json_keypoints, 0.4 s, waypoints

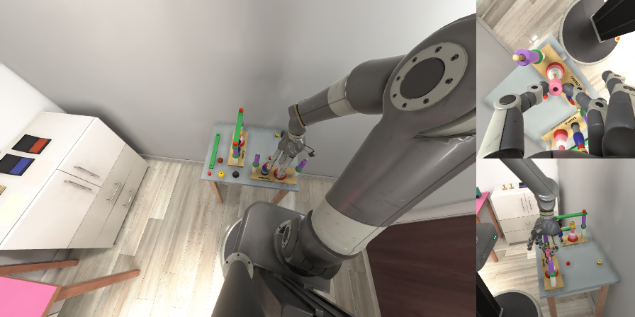R 420 58 190, -7 -12 -99, -84 55 0, 22, tips 0 -24 175, 30 94 176, 0 21 178, -30 97 176. Camera 2 177 870, 46 15 -88, 31 -95 0
{"arm": {"points": [429.0, 72.3, 309.3, 437.6, 46.6, 190.5, 402.5, 69.5, 190.5], "thumb": [0.0, -23.8, 175.4], "index": [30.3, 94.2, 176.4], "middle": [0.0, 21.4, 177.8], "ring": [-30.3, 97.4, 175.7]}}

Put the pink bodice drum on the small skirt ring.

{"arm": {"points": [430.4, 70.7, 287.1, 432.5, 49.7, 168.2, 409.7, 64.7, 168.3], "thumb": [0.0, -15.0, 172.3], "index": [30.3, 94.1, 176.5], "middle": [0.0, 6.6, 172.7], "ring": [-30.3, 97.0, 175.9]}}
